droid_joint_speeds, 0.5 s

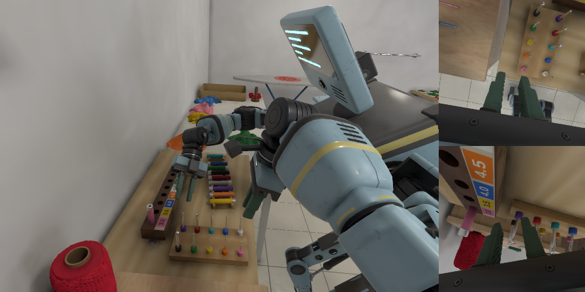R joints 112 22 -82 83 -74 50 -67, 581 56 79, 6 75 -66, -87 -29 -41, 27. L joints 151 61 -87 132 -74 97 -108, 395 252 225, 26 1 -97, 1 -100 -1, 21. Torso joints 345. Base. Camera 441 647 567, 5 -89 -45, -100 -8 4

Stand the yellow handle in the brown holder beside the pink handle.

[0.45, -0.05, -0.34, 0.47, -0.47, 0.46, -0.38, 0.75, 0.00, 0.00, 0.00, 0.00, 0.00, 0.00, 0.00, 0.81, -0.001, 0.000, 0.000, 0.000]
